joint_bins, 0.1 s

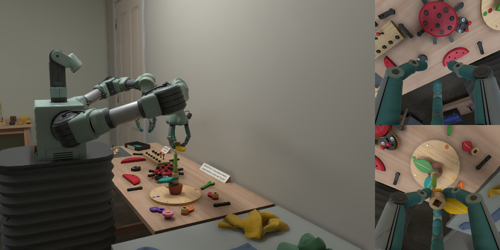R joints 111 34 -96 102 -108 113 -60, 475 -149 232, -1 -1 -100, 1 -100 1, 24, tips 0 -20 146, 17 10 146, -17 10 145. L joints 113 40 -95 107 -109 116 -60, 453 185 246, -1 0 -100, 2 -100 0, 43, tips 0 29 146, 25 -15 146, -25 -14 146. Torso joints 313. Base. Camera -66 -1413 549, 42 89 -17, 91 -42 1

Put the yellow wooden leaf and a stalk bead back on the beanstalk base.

128 128 128 128 128 128 128 16 128 128 128 128 128 128 128 128 128 128 128 128 128 128 128 128 76 128 128 128 128 128 128 128 128 128 128 128 128 128
